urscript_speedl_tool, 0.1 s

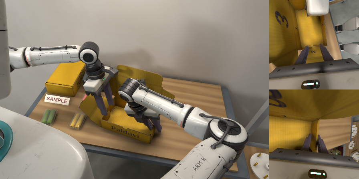R 111 671 449, 42 91 6, 85 -37 -38, 26. L -90 630 519, 19 98 -11, -34 -4 -94, 51. Base. Camera 1517, 3 71 71, 100 -4 0

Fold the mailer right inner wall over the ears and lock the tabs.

speedl(in_tool([-0.003, -0.001, -0.001, 0.00, 0.00, 0.00]), a=5) # right
rq_move(164) # right
speedl(in_tool([0.000, 0.000, 0.000, 0.00, 0.00, 0.00]), a=5) # left
rq_move(150) # left
set_base([0.000, 0.000, 0.00])
